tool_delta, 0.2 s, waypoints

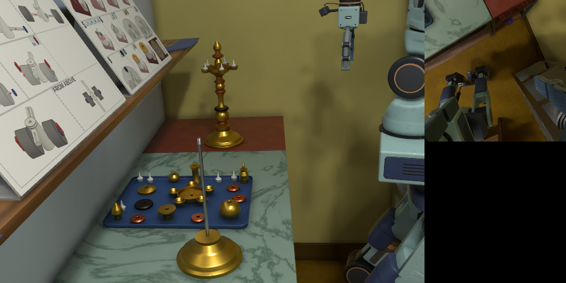R 407 306 1401, 0 100 0, 35 0 94, 138. Base. Camera 630, -3 36 93, 100 7 0

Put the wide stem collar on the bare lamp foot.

R536493502499506507500 B500500500
